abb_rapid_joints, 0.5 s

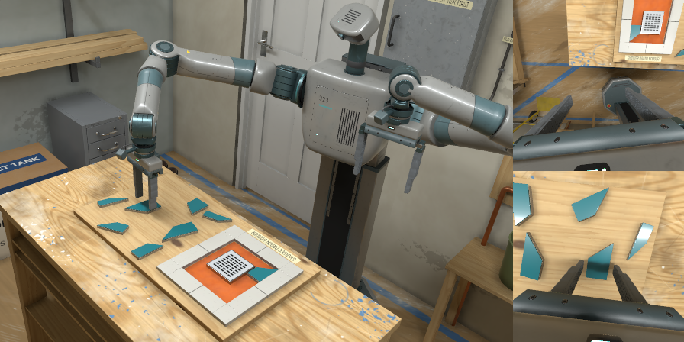R joints 107 55 -122 97 -82 72 52, 608 -408 54, 0 0 -100, -25 -97 0, 71. L joints 120 55 -86 121 -60 104 -109, 444 273 328, 0 0 -100, 0 -100 0, 128. Torso joints 698. Camera 1594 582 974, -74 -44 -50, -55 83 8
T_ROB_R: MoveAbsJ [107.3,55.4,-121.7,96.8,-82.2,71.8,51.9], vmax, fine, tool0;
T_ROB_R: g_MoveTo 71.2;
T_ROB_L: MoveAbsJ [119.5,54.5,-86.1,121.3,-60.2,104.1,-108.9], vmax, fine, tool0;
T_ROB_L: g_MoveTo 128.0;
Set_torso [697.6];

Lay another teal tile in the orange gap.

T_ROB_R: MoveAbsJ [105.9,55.3,-121.9,96.7,-83.0,70.6,52.6], vmax, fine, tool0;
